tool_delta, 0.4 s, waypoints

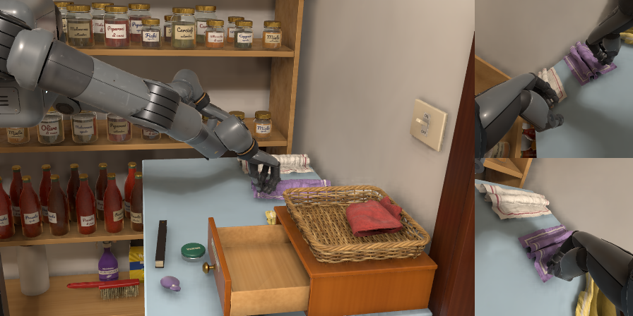R 93 595 1322, 4 100 3, 85 -5 52, 0, tips 16 40 124, 24 50 125, 6 51 124, -13 51 121. L -28 529 1482, 5 100 0, -97 5 -22, 27, tips 17 -25 124, 25 -68 125, 6 -68 124, -14 -68 121. Base. Camera 630, 1 36 93, 100 -4 0

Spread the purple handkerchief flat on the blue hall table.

R500502500500500503500t500497499i501506501m500504500r500504500 L500500500500500500499t500500500i500500500m500500500r500500500 B500500500
